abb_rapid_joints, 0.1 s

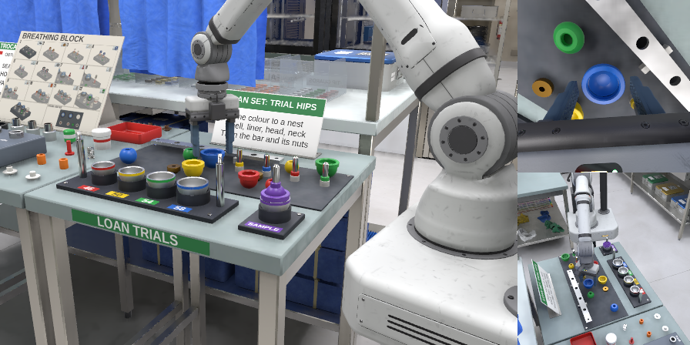R joints 6 37 95 0 48 25, 630 -60 41, 0 0 -100, -51 -86 0, 67. Torso joints 421. Camera -105 752 359, 57 -76 -32, -80 -60 2
MoveAbsJ [6.0,37.1,94.8,-0.1,48.0,24.6], vmax, fine, tool0;
g_MoveTo 67.1;
Set_torso [420.8];

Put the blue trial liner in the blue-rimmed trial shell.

MoveAbsJ [5.9,37.0,94.8,-0.1,48.0,24.6], vmax, fine, tool0;
g_MoveTo 51.1;
